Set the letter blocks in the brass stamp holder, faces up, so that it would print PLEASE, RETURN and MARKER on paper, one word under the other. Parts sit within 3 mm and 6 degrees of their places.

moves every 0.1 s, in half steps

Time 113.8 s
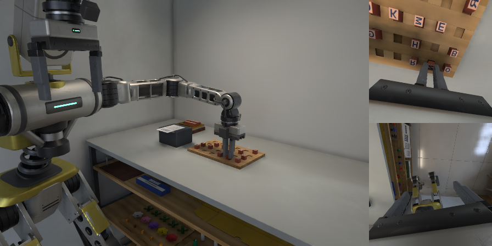C514 R445518371500600500456500410110e388478330 L541594478500600500571500429015e486531524

L494444514500504500500
L488440529500512500500
L481440552500520500500
L474444576501526502500
L465452595501534502500
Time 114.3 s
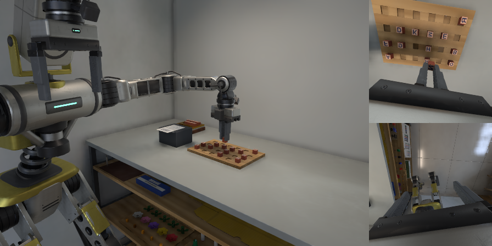C514 R445518371500600500456500410110e388478330 L537577489500600500561500421015e479528532

L461464607500538500500
L459478614500540500500
L457492615501542502500
L459498614501542502500
L459500614500542500500
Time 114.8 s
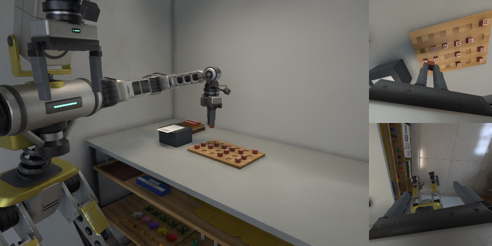C514 R445518371500600500456500410110e388478330 L527572516500600500531500405015e461532546

L459500614500542500500e436524529
L459500614502542499500e442526521
L459500614502542499500e447526517
L459500614501542502500
L459502614501540502500e457502511
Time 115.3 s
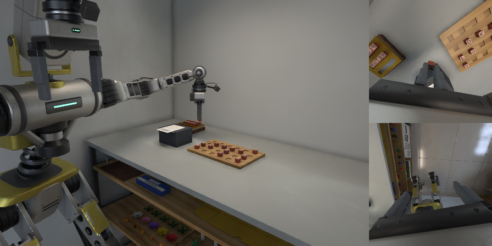C514 R445518371500600500456500410110e388478330 L515572549500600499490499401015e446537552

L459502614502542499500e457486511
L459500614502542499500e467482508
L459498614502542499500e479478507
L461500613502542499500
L460502611502542499500
